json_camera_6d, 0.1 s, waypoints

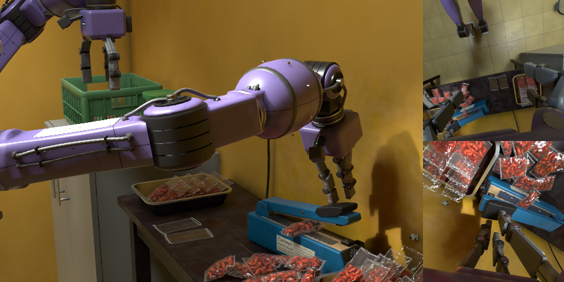R 264 93 1268, 29 82 50, -73 -15 66, 10. L -230 -121 1393, 2 97 24, -40 -21 89, 128. Camera 586, -2 -97 -24
{"right": {"position": [0.264, 0.093, 1.268], "rotation": [-0.614, 0.559, -0.557, -0.735, -0.149, 0.662], "gripper": 0.010}, "left": {"position": [-0.230, -0.121, 1.393], "rotation": [-0.916, 0.118, -0.383, -0.400, -0.211, 0.892], "gripper": 0.128}}

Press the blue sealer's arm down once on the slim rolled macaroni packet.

{"right": {"position": [0.269, 0.119, 1.270], "rotation": [-0.616, 0.555, -0.559, -0.734, -0.147, 0.663], "gripper": 0.010}, "left": {"position": [-0.229, -0.121, 1.393], "rotation": [-0.916, 0.118, -0.383, -0.400, -0.211, 0.892], "gripper": 0.128}}
